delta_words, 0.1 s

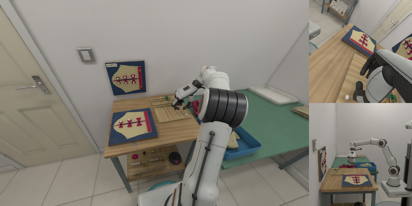R 192 486 573, -1 100 0, -99 -1 -10, 10, tips 24 44 155, 25 90 156, 9 62 105, -14 57 94, -30 55 84. Base. Head -14 37. Camera 553, 0 60 80, 100 0 0

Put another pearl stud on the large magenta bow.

R right 40 down 19 away 7 tipnear 1 cw 1 tipright 1t500500500i500500500m500500500r500500500l500500500 B500500500
